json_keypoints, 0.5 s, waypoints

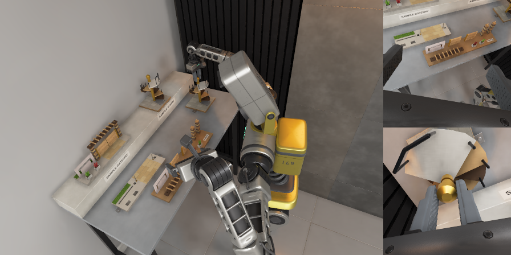R 475 -536 202, 0 -1 -100, 43 90 -1, 24. L 249 312 509, 59 -56 -58, -72 -70 -6, 110. Base. Camera 15 789 1153, 28 -66 -70, -96 -27 -12
{"right": {"points": [475.8, -535.8, 321.8, 465.8, -556.3, 202.0, 484.8, -516.6, 201.7]}, "left": {"points": [178.0, 379.9, 578.1, 202.8, 267.2, 505.2, 295.8, 357.7, 512.8]}, "base": [0.0, 0.0, 0.000]}

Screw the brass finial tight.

{"right": {"points": [475.6, -536.9, 322.1, 460.9, -545.3, 202.0, 490.2, -528.0, 202.1]}, "left": {"points": [178.9, 379.5, 578.6, 203.6, 266.8, 505.6, 296.7, 357.3, 513.3]}, "base": [-0.1, 0.0, 0.000]}
